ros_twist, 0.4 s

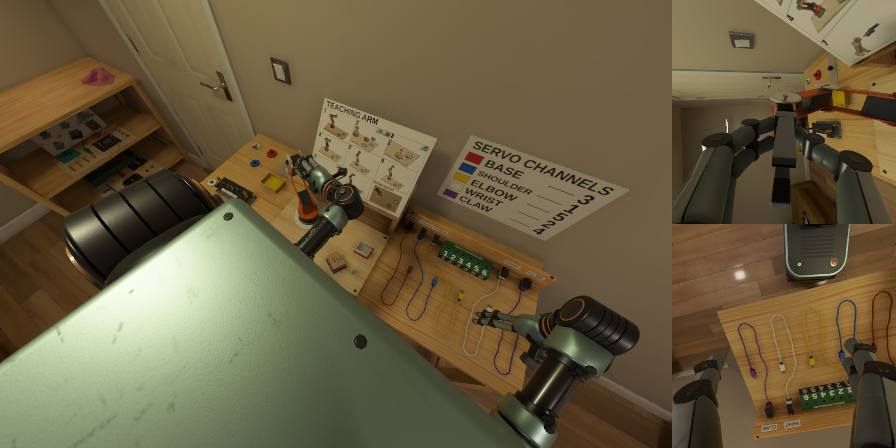R 433 -238 221, 0 0 -100, 0 100 0, 126, tips 0 -75 146, 12 74 147, -12 74 147. L 434 478 330, 19 94 -28, -9 -26 -96, 16, tips 0 17 144, 12 -15 146, -12 -16 146. Base. Camera 104 45 879, 38 34 -86, 66 -75 0

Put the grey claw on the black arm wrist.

right_twist: {linear: {x: 0.000, y: 0.000, z: 0.000}, angular: {x: 0.00, y: 0.00, z: 0.00}}
right_gripper: {position: 0.126}
right_thumb: {thumb_x: 0.000, thumb_y: 0.000, thumb_z: 0.000}
right_index: {index_x: 0.000, index_y: 0.000, index_z: 0.000}
right_middle: {middle_x: 0.000, middle_y: 0.000, middle_z: 0.000}
left_twist: {linear: {x: 0.009, y: 0.021, z: -0.005}, angular: {x: 0.02, y: -0.02, z: 0.01}}
left_gripper: {position: 0.001}
left_thumb: {thumb_x: 0.000, thumb_y: 0.000, thumb_z: 0.000}
left_index: {index_x: 0.000, index_y: 0.000, index_z: 0.000}
left_middle: {middle_x: 0.000, middle_y: 0.000, middle_z: 0.000}
cmd_vel: {linear: {x: 0.000, y: 0.000}, angular: {z: 0.000}}
